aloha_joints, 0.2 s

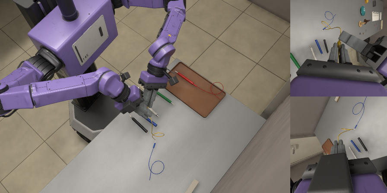R joints 155 45 44 121 -67 -59 127, 526 -154 196, 62 15 -77, -50 -68 -54, 5. L joints 97 20 102 90 -57 -73 -116, 504 -120 195, 12 -67 -73, -49 -68 54, 11. Torso joints 624. Camera 793 -459 1120, -30 35 -89, 82 57 -6
[1.700, 0.348, 1.776, 1.572, -0.987, -1.266, -2.025, 0.11, 2.705, 0.792, 0.768, 2.115, -1.170, -1.024, 2.220, 0.05, 0.624]

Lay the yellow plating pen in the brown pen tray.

[1.699, 0.347, 1.776, 1.572, -0.999, -1.257, -2.025, 0.00, 2.699, 0.796, 0.768, 2.107, -1.167, -1.022, 2.201, 0.00, 0.624]
